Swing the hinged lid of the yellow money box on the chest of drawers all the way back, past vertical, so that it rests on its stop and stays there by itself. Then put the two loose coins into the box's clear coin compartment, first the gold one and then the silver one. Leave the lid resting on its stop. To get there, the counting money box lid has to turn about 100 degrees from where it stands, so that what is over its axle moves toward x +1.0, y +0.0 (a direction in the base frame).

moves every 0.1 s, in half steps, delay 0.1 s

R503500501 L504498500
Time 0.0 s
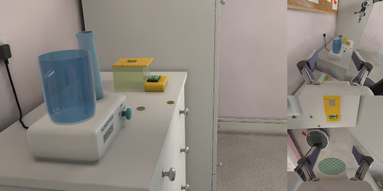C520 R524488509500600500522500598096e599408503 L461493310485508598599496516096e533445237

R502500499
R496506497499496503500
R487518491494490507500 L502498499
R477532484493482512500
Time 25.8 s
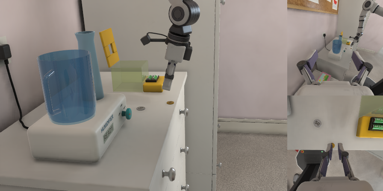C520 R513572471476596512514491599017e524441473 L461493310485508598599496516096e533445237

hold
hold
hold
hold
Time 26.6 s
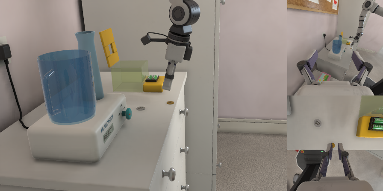C520 R513571471476596512514491599017e524441473 L461493310485508599599496516096e533445237

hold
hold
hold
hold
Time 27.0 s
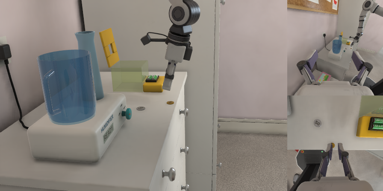C520 R513572471476596512514491599017e524441473 L461493310485508598599496516096e533445237

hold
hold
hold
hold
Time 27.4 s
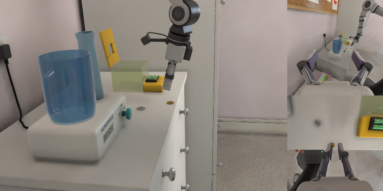C520 R513572471476596512514491599017e524441473 L461493310485508599599496516096e533445237

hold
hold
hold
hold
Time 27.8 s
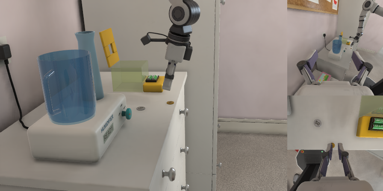C520 R513572471476596512514491599017e524441473 L461493310485508599599496516096e533445237

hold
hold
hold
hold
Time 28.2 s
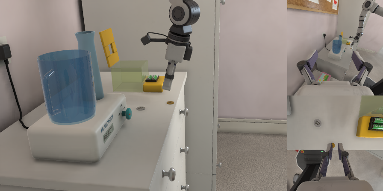C520 R513572471476596512514491599017e524441473 L461493310485508598599496516096e533445237

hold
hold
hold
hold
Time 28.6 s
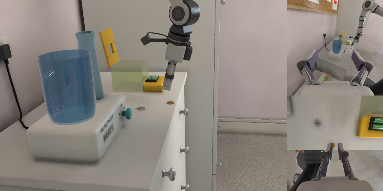C520 R513572471476596512514491599017e524441473 L461493310485508598599496516096e533445237

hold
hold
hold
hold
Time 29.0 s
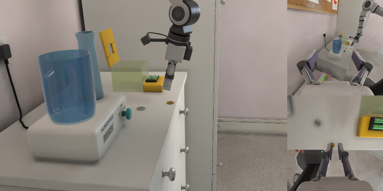C520 R513572471476596512514491599017e524441473 L461493310485508598599496516096e533445237

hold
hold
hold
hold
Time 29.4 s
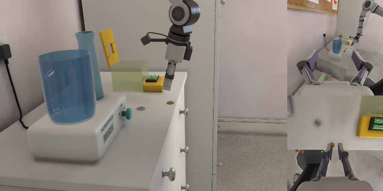C520 R513572471476596512514491599017e524441473 L461493310485508598599496516096e533445237

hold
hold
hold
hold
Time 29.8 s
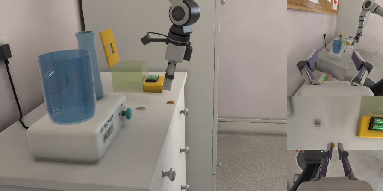C520 R513572471476596512514491599017e524441473 L461493310485508598599496516096e533445237

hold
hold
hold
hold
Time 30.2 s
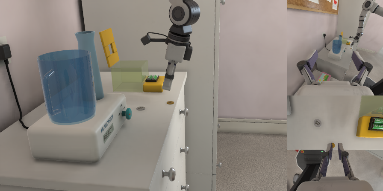C520 R513572471476596512514491599017e524441473 L461493310485508598599496516096e533445237

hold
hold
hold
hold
